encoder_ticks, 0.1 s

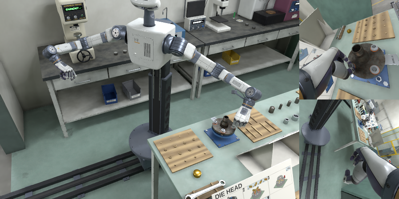R joints 17 66 -5 92 -74 99 76, 440 -420 1018, 24 9 -97, -36 93 -1, 22, tips 16 21 107, 17 72 108, 7 44 74, -10 40 66, -22 39 60. L joints -44 37 69 83 88 -79 -56, 171 673 906, 0 -12 -99, -100 2 -1, 4, tips 21 -33 123, 15 -60 127, 6 -44 66, -9 -40 59, -21 -39 53. Torso joints 775. Base. Camera 1307 774 1906, -67 -41 -61, -52 85 -1
2241,2793,1991,3095,1209,3177,2914,22,16,21,107,17,72,108,7,44,74,-10,40,66,-22,39,60,1550,2464,2833,2996,3049,1150,1415,4,21,-33,123,15,-60,127,6,-44,66,-9,-40,59,-21,-39,53,775,0,0,2048

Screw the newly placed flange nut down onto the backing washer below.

2240,2794,1992,3093,1209,3177,2912,22,16,22,107,17,73,108,7,44,74,-10,40,66,-21,39,60,1553,2502,2816,2953,3080,1096,1322,0,19,-71,103,26,-12,96,6,-44,63,-10,-40,57,-21,-40,51,776,0,0,2048
